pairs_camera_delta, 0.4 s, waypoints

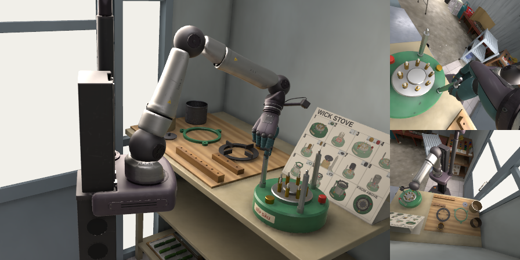R 242 81 1412, -5 93 37, -42 32 -85, 5, tips 16 32 124, 16 59 125, 6 45 62, -10 43 56, -22 41 51. Base. Camera 776, 6 -93 -37

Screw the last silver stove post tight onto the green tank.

position x=-3 y=-1 z=+1 rotation rx=+1.8 ry=-32.6 rz=-12.3 grip=+10 thumb thumb_x=-2 thumb_y=-7 thumb_z=+0 index index_x=-1 index_y=+10 index_z=+0 middle middle_x=+0 middle_y=-1 middle_z=+5 ring ring_x=+0 ring_y=-2 ring_z=+4 little little_x=+0 little_y=-3 little_z=+4 | base forward=+0 left=+0 turn_left=+0.0
